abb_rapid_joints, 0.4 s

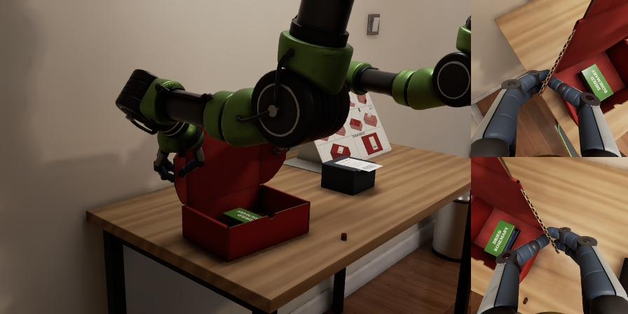R joints 7 7 85 51 -93 41, 579 -148 167, 50 29 -82, 51 -86 1, 0, tips 0 -8 142, 12 3 144, -12 12 145. L joints 7 6 86 51 -93 41, 579 146 167, 50 -29 -82, -51 -86 -1, 0, tips 0 5 142, 12 -5 145, -12 -14 145. Torso joints 805. Base. Camera -312 742 501, 74 -62 -27, -64 -77 1
T_ROB_R: MoveAbsJ [7.1,6.6,85.3,50.9,-93.4,41.4], vmax, fine, tool0;
T_ROB_R: g_MoveTo 0.0;
T_ROB_R: Set_thumb [0.0,-8.0,141.7];
T_ROB_R: Set_index [11.5,3.2,144.1];
T_ROB_R: Set_middle [-11.5,12.1,144.6];
T_ROB_L: MoveAbsJ [6.8,6.3,85.5,50.7,-93.1,41.4], vmax, fine, tool0;
T_ROB_L: g_MoveTo 0.0;
T_ROB_L: Set_thumb [0.0,5.4,142.1];
T_ROB_L: Set_index [11.5,-5.0,145.0];
T_ROB_L: Set_middle [-11.5,-13.9,144.6];
Set_torso [804.9];
Set_base [0.0,0.0,0.0];

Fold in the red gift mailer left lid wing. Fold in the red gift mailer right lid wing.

T_ROB_R: MoveAbsJ [-3.7,-3.3,96.3,45.0,-66.2,66.9], vmax, fine, tool0;
T_ROB_R: Set_thumb [0.0,12.2,130.7];
T_ROB_R: Set_index [11.5,-18.2,131.2];
T_ROB_R: Set_middle [-11.5,-5.6,136.0];
T_ROB_L: MoveAbsJ [-4.2,-3.6,96.4,44.9,-65.2,67.3], vmax, fine, tool0;
T_ROB_L: Set_thumb [0.0,-14.6,130.2];
T_ROB_L: Set_index [11.5,18.0,132.0];
T_ROB_L: Set_middle [-11.5,3.0,137.6];
